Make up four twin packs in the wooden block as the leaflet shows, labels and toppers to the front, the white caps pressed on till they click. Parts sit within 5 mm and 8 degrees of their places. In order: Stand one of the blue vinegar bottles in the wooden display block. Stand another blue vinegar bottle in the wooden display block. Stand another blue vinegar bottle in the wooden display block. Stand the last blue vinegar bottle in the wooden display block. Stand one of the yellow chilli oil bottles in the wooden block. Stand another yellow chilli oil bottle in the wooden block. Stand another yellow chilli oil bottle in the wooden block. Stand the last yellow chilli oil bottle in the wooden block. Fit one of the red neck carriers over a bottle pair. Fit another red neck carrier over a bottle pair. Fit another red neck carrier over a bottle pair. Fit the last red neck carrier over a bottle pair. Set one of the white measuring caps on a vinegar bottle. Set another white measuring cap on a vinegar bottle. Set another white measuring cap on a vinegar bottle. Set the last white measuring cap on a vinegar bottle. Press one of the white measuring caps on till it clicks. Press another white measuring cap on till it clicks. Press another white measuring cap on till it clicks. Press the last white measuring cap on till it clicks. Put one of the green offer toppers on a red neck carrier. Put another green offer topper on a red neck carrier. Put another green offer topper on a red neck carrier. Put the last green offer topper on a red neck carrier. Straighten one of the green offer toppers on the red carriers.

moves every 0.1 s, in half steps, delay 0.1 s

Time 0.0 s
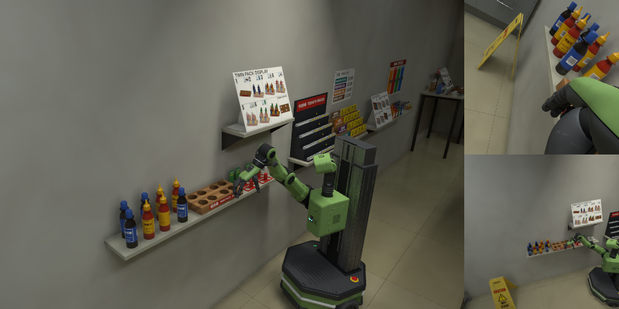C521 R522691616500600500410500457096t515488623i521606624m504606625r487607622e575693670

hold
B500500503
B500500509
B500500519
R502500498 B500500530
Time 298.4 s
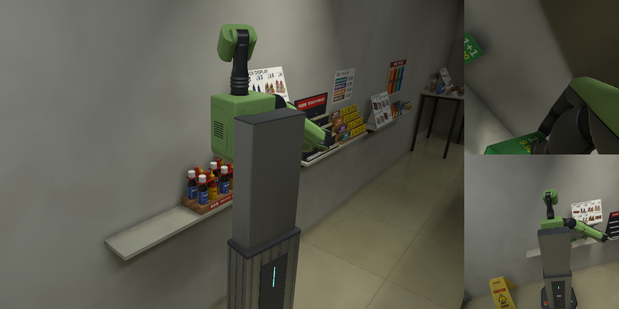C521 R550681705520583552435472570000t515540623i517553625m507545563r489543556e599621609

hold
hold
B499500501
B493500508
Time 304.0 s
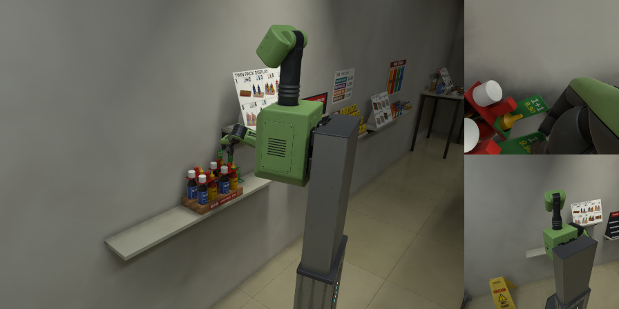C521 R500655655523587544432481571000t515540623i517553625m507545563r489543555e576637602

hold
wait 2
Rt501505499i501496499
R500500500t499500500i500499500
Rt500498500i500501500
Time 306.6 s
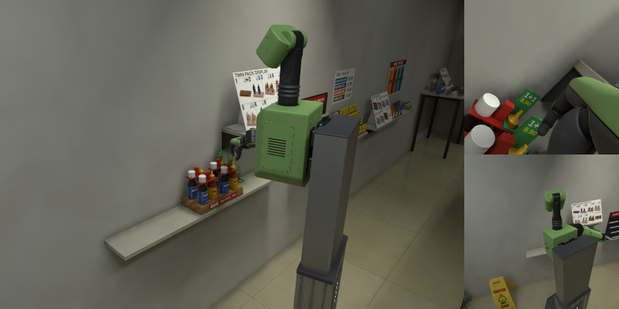C521 R507656643492593535456465583011t515528624i515566625m506544574r490540566e597618607

R526540478486516506500
R515522487492508503500
hold
hold
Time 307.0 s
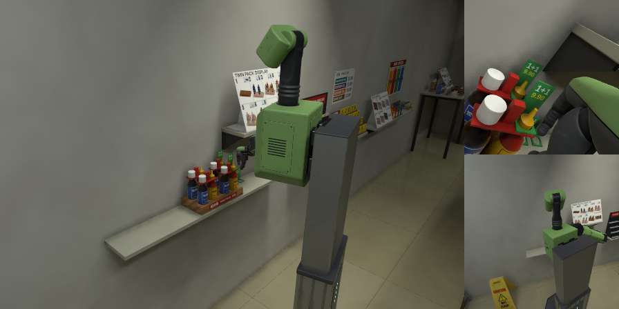C521 R513664638490596526468473591011t515528624i515566625m506544574r490540566e600619605

hold
R500496500
R500482500e499486499
R500468500e498472496
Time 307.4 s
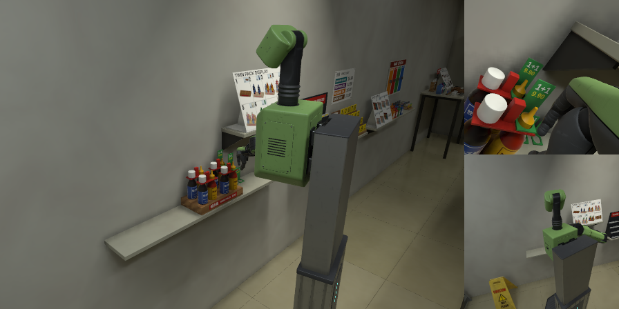C521 R513664638490596526468473591011t515528624i515566625m506544574r490540566e600618605

R500458500e499462499
R500464500e500466500
R500480500
hold
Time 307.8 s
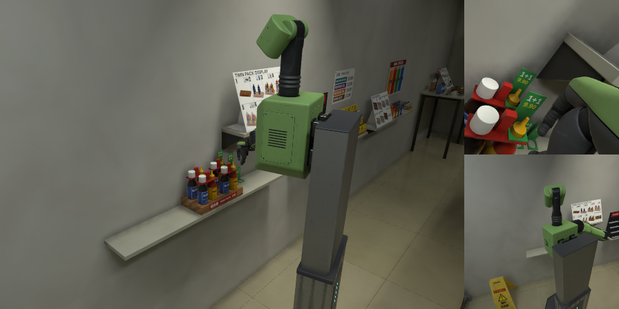C521 R513657638491596526468473591011t515528624i515566625m506544574r490540566e600611604

hold
hold
hold
R502510518501500499500
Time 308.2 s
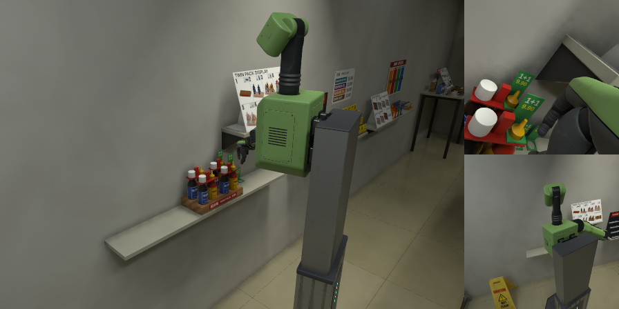C521 R513656638491596526468473591011t515528624i515566625m506544574r490540566e600611605

R506526541501496496500
R507542563503492494500
R508550575504488496500
R502552578503484500500
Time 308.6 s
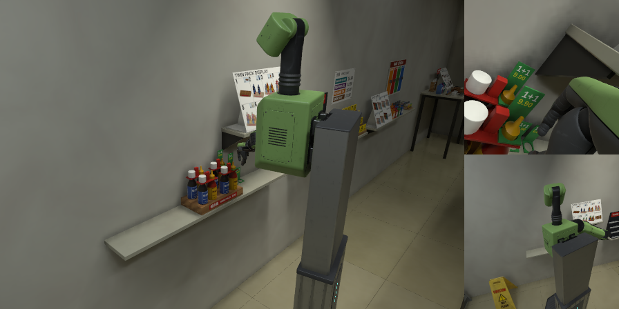C521 R514663648493596527464472589011t515528624i515566625m506544574r490540566e600610605

R496550575503480503500
R489546566505480507500
R483542560503480511500
R479540556506478514500
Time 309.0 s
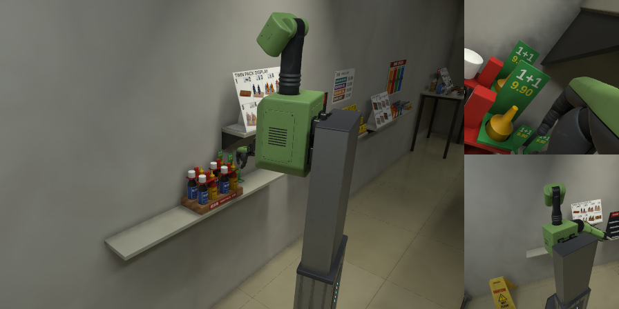C521 R513674662486595528453469583011t515528624i515566625m506544574r490540566e599613604

R478538553508480515500
R480538552509482517500
R481536550511484518500
R481536550512486516500
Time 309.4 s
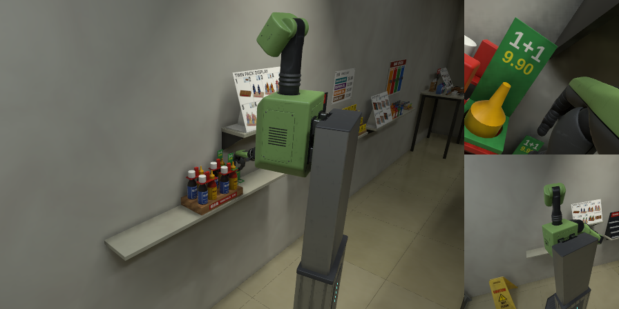C521 R509682673472591530446459574011t515528624i515566625m506544574r490540566e593622601

R482536549515490516500
R486532542513494512500
R489526533512496508500
R494518524510498507500
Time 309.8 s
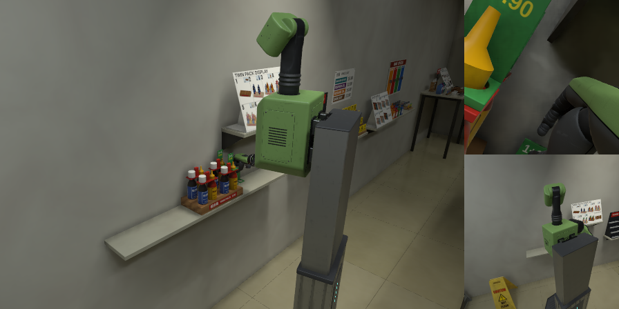C521 R505689683461585536446447566011t515528624i515566625m506544574r490540566e581629599

R495512517506500505500
R499506510503500503500
hold
R500500500
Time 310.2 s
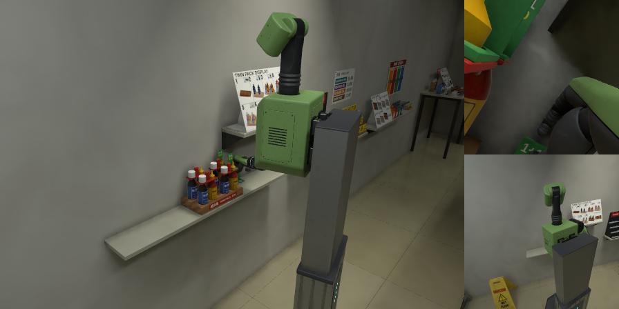C521 R505691686458582539447443563011t515528624i515566625m506544574r490540566e574632599

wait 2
R499508499501500499500
R499518499
R499524499
R499522501503502500500
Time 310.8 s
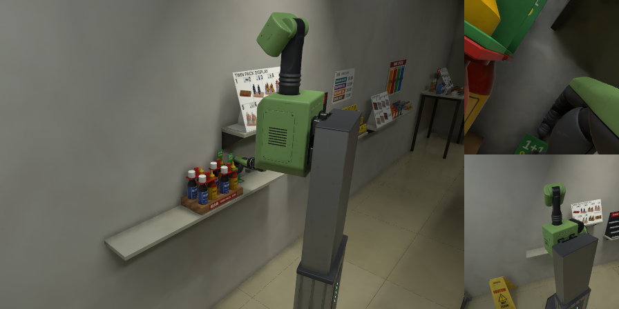C521 R504693686459582540447443563011t515528624i515566625m506544574r490540566e572632599

R499518501
R499516499
hold
hold
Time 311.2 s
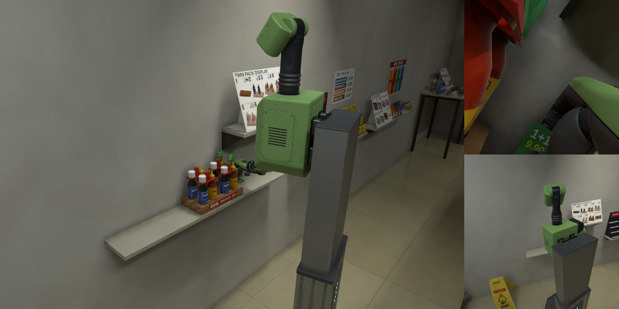C521 R504697686459581541447442562011t515528624i515566625m506544574r490540566e567634598

hold
R510496492497500497500t500503501i500497501
R518490486496498496500
R522486482494498495500t500504500i500496500
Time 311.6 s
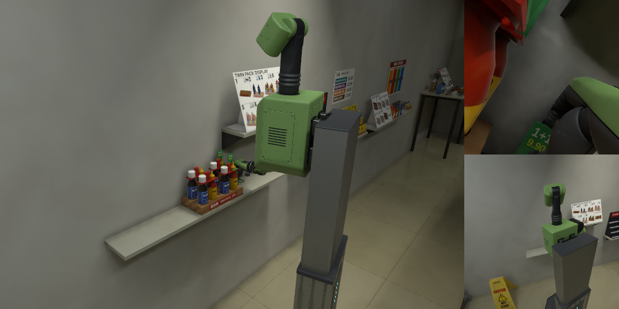C521 R505697685460583540447444563010t515529624i515565626m506544574r490540566e568634598

R522486482493498496500t500505500i501493500
R515490487t500506500i501493500
R508496491497498497500i501494500
Rt500505500i501493500
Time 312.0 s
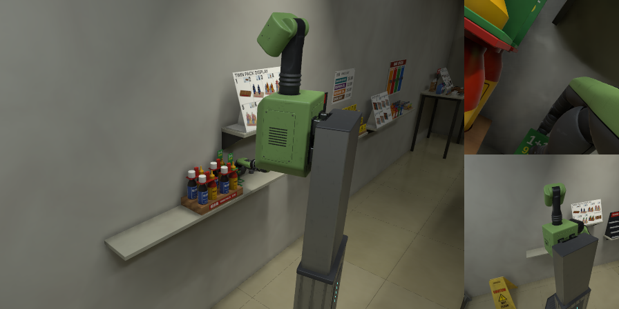C521 R509694682461585536445447564001t515535625i516558626m506544574r490540566e578632598

Rt500505500i501494500
R500498500500500500500t500506499
Rt500505498i501493497
Rt501509496i502490496m500500498r500501498
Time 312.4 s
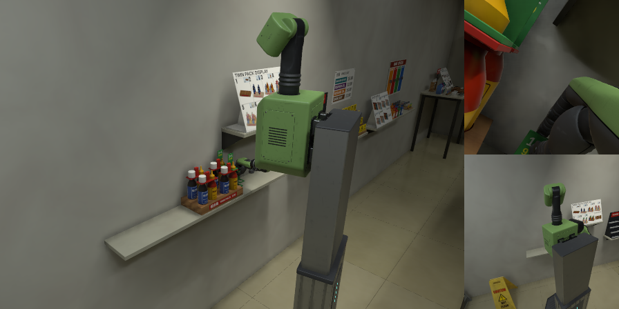C521 R509694681462585536444448564000t515538625i517555627m506544574r490540566e579631598

Rt501512495i502487495m500500497r500500497
Rm500500497
R500500500m500500497r500500497
R500492500m500500497r500500497
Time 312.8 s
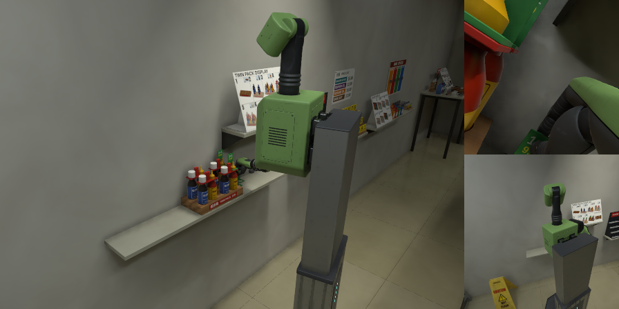C521 R509694681462585536444448565000t515539624i517553625m506544571r490540563e579631598

R501484501500498500500m500500497
R504482498499498499500i501490496m500500497r500501497
R510488492497500497500
R512490490496502496500t502511496m500500497r500501497
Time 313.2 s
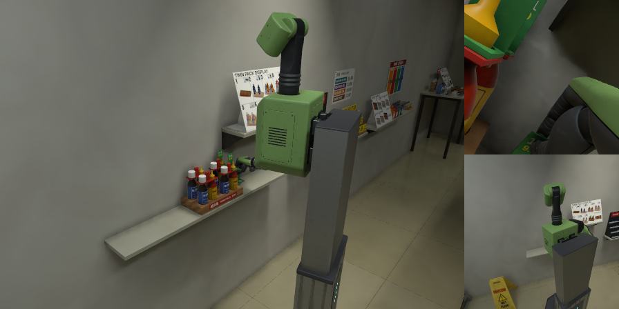C521 R510692681462586535443449565000t515539624i517551625m506544567r490541559e582630598

R514492488496502496500
R516490482495502493500m500500497r500501498
R523486475492502490500
R532478462488502486500
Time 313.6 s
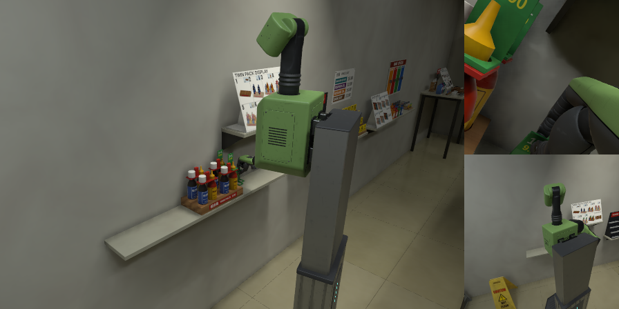C521 R514690678467589532442454567000t515539624i517552625m506544564r490542557e587627599

R543472447485504481500m500501499r500501499
R548468430482504478500
R544466416481504477500
R525466404481504480500
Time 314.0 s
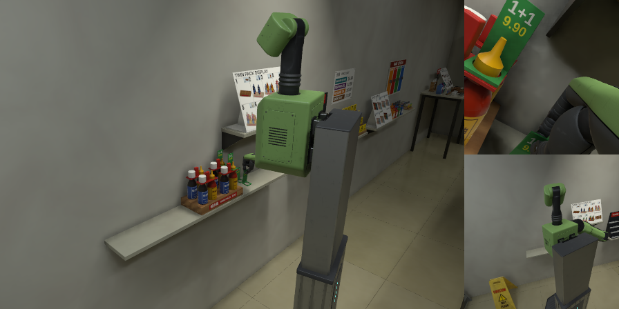C521 R523684666480595522439470573000t515539624i517552625m506545563r490543556e601613603

R502466399484506485500
R480464406490510493500
R465462420496514502500
R463464439500516506500
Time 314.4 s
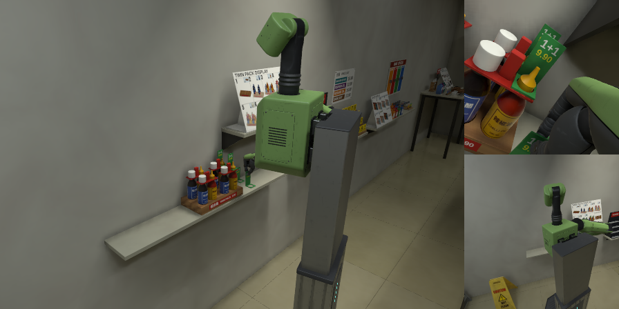C521 R522677646489598514441482579000t515539624i517552625m506545563r490543556e605596610

R473470459502514504500
R486484479501508501500
hold
R497500500
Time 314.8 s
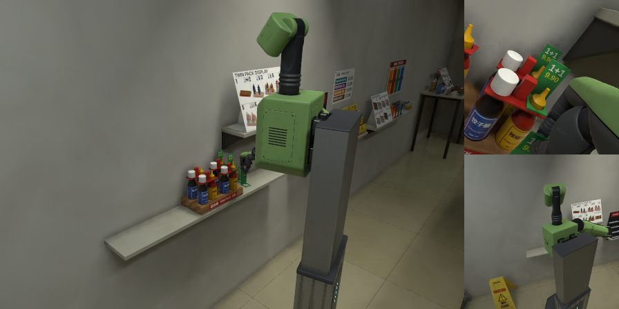C521 R517672639488598516448480583000t515539624i517552625m506545563r490543556e605602606

hold
hold
R492484490503504500500
R483466480504508498500
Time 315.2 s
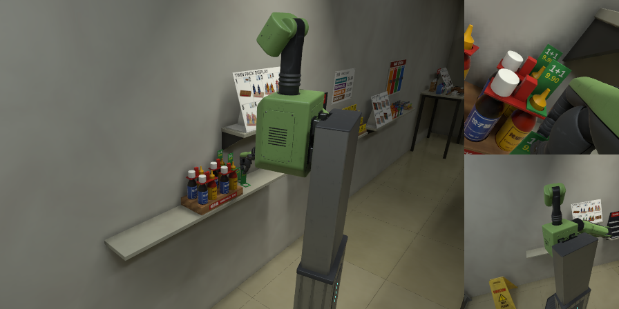C521 R517672639488598516448480583000t515539624i517552625m506545563r490543556e605603606

R470448470506512500500
R460440466506516503500
R446436470504516501500
R434434478500514500500
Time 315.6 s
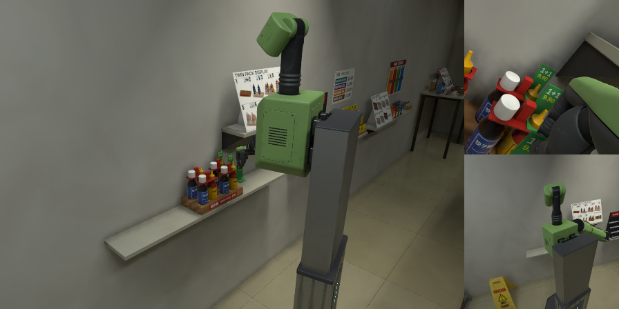C521 R511661633489597521457476587000t515539624i517552625m506545563r490543556e603612602

R422436488499508499500
R415440495497500497500
R410448507497492497500
R407456516501484499500
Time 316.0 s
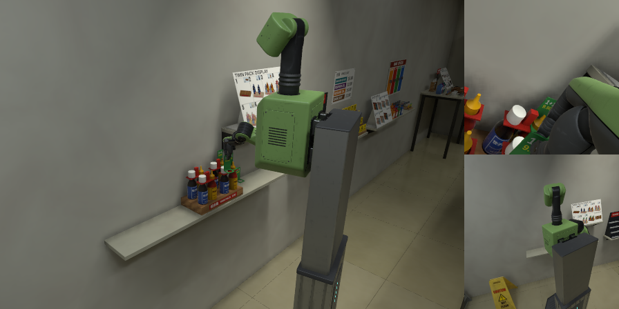C521 R494648630491597521460478589000t515539624i517552625m506545563r490543556e581634593

R408468524506478503500
R408478527510474507500
R415490525513474509500
R425498523515476511500
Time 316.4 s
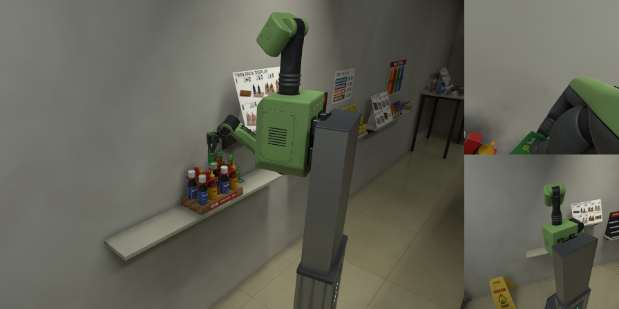C521 R474642635486596523447473580000t515539624i517552625m506545563r490543556e558640591

R443508515512482511500
R462512509505490510500
R483510504502496507500
R494504500
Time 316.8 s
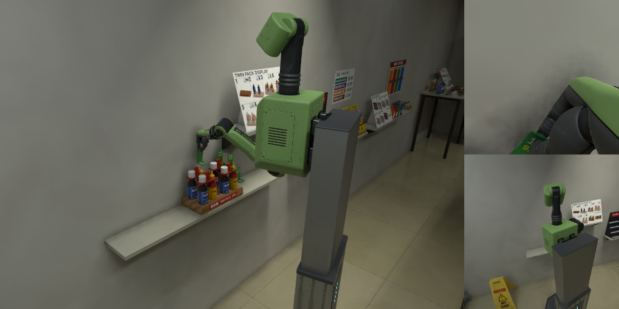C521 R463644638477594527441465573000t515539624i517552625m506545563r490543556e552641588

hold
hold
hold
R501512501
R503522503499500501500
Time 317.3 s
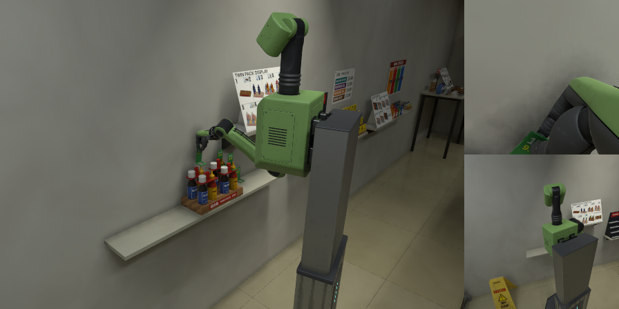C521 R463644638476593527441464572000t515539624i517552625m506545563r490543556e552642588

R503528500t503511496i501492497
R501528499497500500500
R499528499497498500500
R499530499499498501500
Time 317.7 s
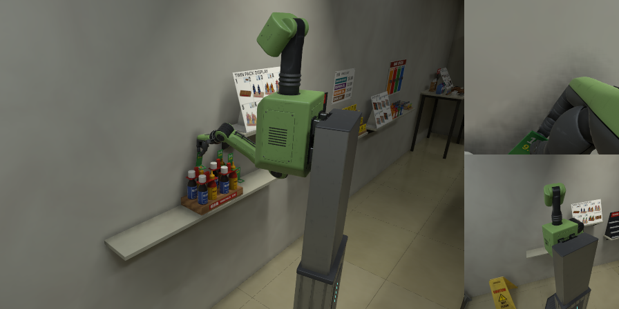C521 R463650638476594525441465573000t516540624i517552625m506545563r490543556e554642587

R499528499497498503500
R500524500
R501516501
hold
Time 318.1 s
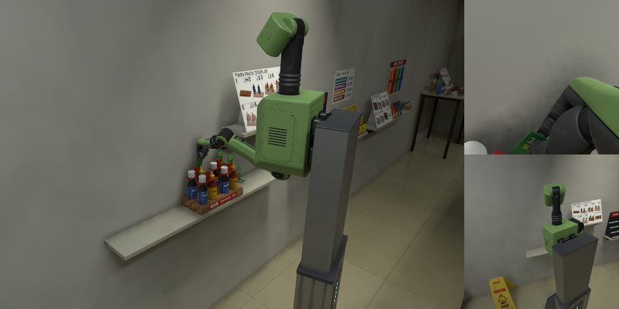C521 R463655638474594524441465573000t516540624i517552625m506545563r490543556e555643585

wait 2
R500500500t501506498i501496498
R500502500t500501500i500499500
R500506500t500498500i500501500
R500510500t500497500i500502500
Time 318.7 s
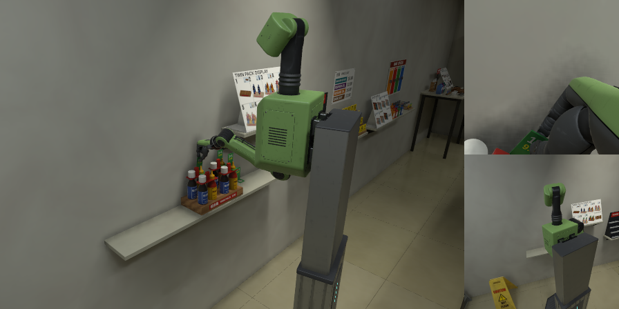C521 R463656638474594524441465573000t516539624i517553625m506545563r490543556e556644585

Rt500496500i499503500
Rt500491500i499510499m500500502r500499502
R499500499i499511500m500501504r500498506
R499498499i499509500m500500505r500498508
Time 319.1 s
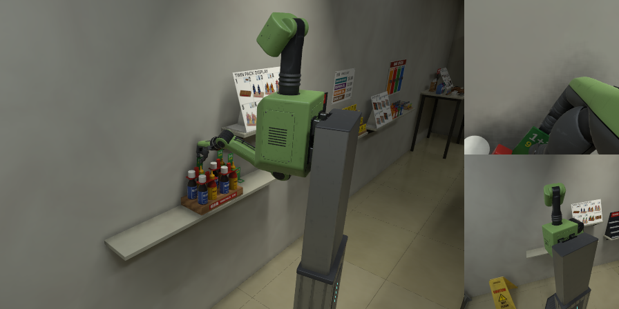C521 R463657638474594524441465573001t516535624i516556625m506545563r490543556e556644584

R499490499m500498508r500498507
R500478500m500497505r500499505
R500470500501502499500m500499504
R503468500501502499500m500500502
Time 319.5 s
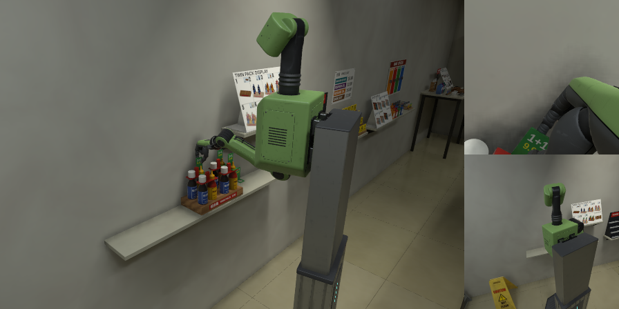C521 R463655638474594524441465573010t516529624i515565625m506543571r490540564e556643585

R514474499503502497500m500500502
R533484500501504496500m500500502
R561498499500508494500
R585508499500512494500
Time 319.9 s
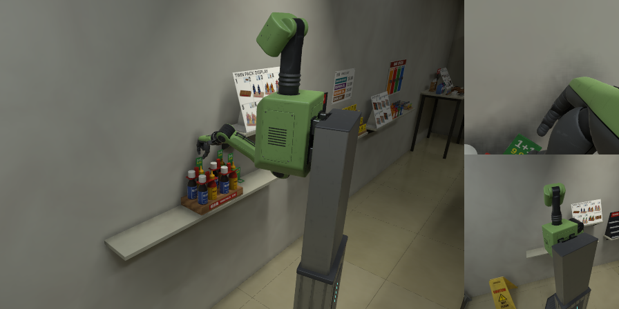C521 R466650638477594526442465573011t516529624i515565625m506543573r490540566e557642587

R603516499498516496500
R612522499497518497500
R609526502496520499500
R605528509496520499500
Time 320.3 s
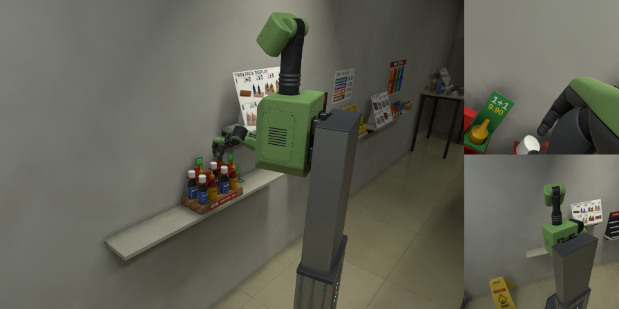C521 R487653638482595527449468580011t516529624i515565625m506543574r490540566e579635593

R599530522496518496500
R590534538497516494500
R571542562499510499500
R549546580497504503500
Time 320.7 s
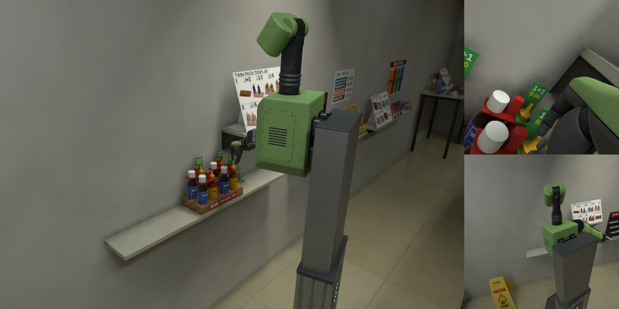C521 R508659643488596527459471586011t516529624i515565625m506543574r490540566e598614603

R521544590499496510500
R499540591501490514500
R483536590504488517500
R474534590507486520500
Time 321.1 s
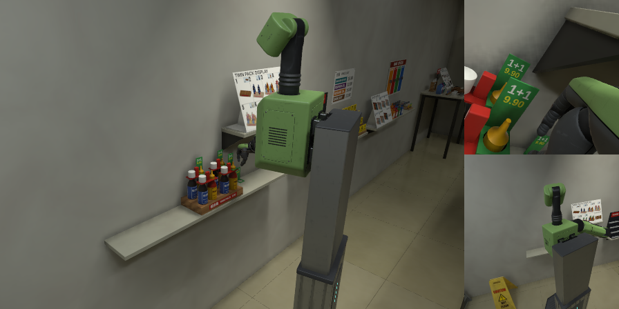C521 R513668661481595526459469586011t516529624i515565625m506543574r490540566e600606607

R473534589512486519500
R480540587515488516500
R499554578519490503500
R516564566521490492500
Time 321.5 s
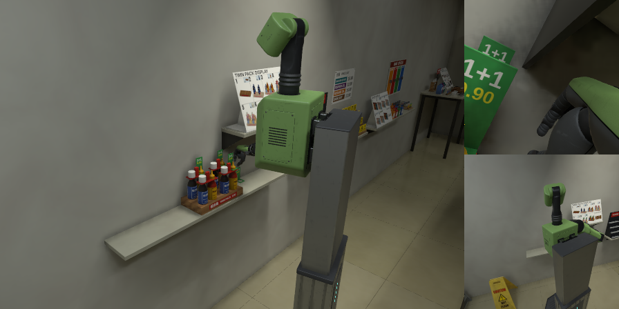C521 R509676679467590529456458579011t516529624i515565625m506543574r490540566e591619603

R519558553521490489500
R512542543518492495500
R504526531514494502500
R501518520510496507500
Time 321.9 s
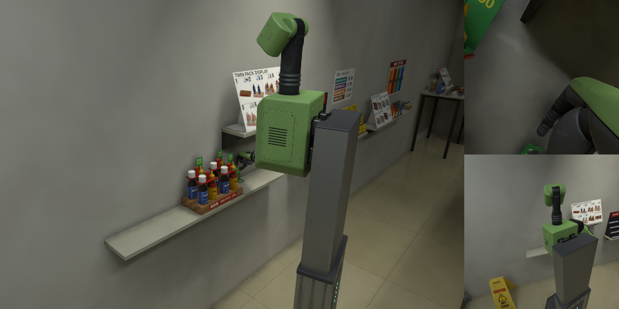C521 R513687691469587539449450570011t516529624i515565625m506543574r490540566e579627602

R501512514507498507500
R501510511506498505500
R502506510506498505500
R502506507504498504500
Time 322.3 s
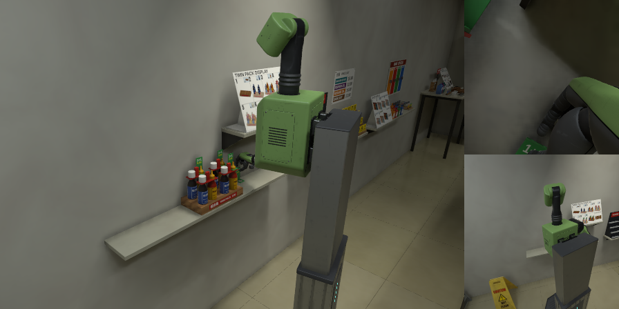C521 R513690694464583543449444565011t516529624i515565625m506543574r490540566e572629602

R500504503503500503500
hold
R500498500
hold
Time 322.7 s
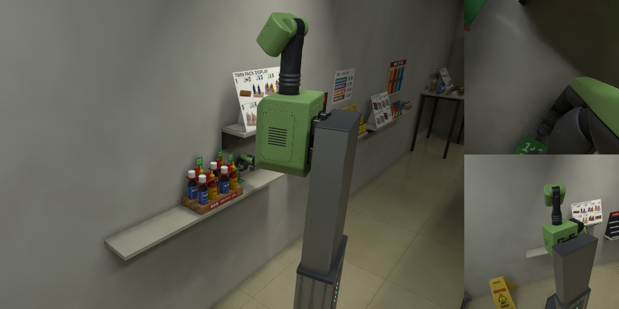C521 R513691695462581545450441563011t516529624i515565625m506543574r490540566e569629603

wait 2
R500506500
R500512500503502500500
R499514501
R500512500
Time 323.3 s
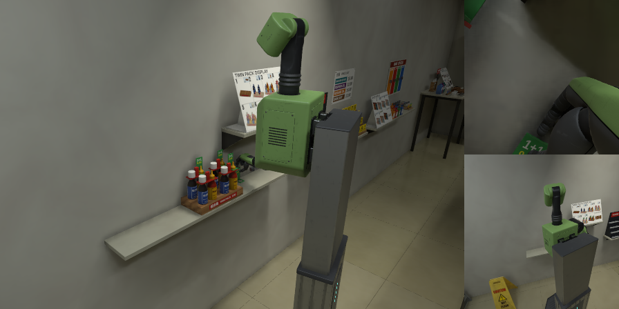C521 R513692695462581546450441563011t516529624i515565625m506543574r490540566e567630603

R499512499501502499500
R500514500
R500512500503502500500
R499510499
